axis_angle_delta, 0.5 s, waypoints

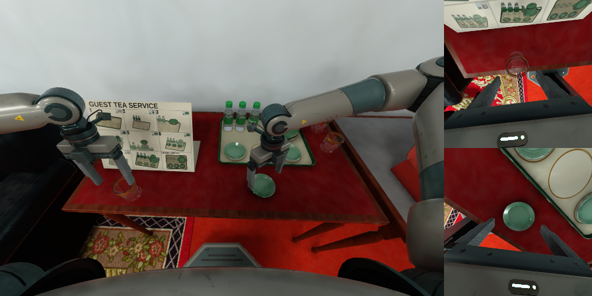R 413 -167 74, -14 -8 -99, 51 -86 0, 128. L 367 361 138, -21 -1 -98, 0 -100 1, 98. Base. Head 0 50. Camera 132 1 590, 64 0 -77, 0 -100 0

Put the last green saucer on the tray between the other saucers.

right position: 0.0 -0.4 -5.8; rotation: -0.10 0.10 -0.99 0.5
left position: 0.0 0.0 0.0
base: 0.0 0.0 0.0
